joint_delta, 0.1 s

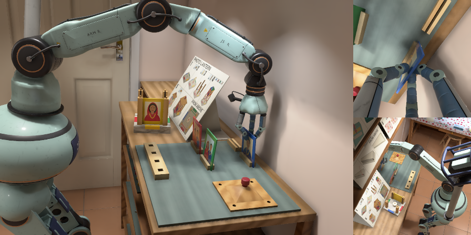R joints 14 55 55 3 60 -15, 648 -160 107, 6 0 -100, 100 0 6, 3, tips 0 -15 146, 6 3 147, -7 3 147. Torso joints 290. Base. Camera 127 -1054 533, 26 90 -35, 97 -25 6

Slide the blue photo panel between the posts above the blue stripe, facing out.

R500500500500500500501t500513492i480489485m519490486
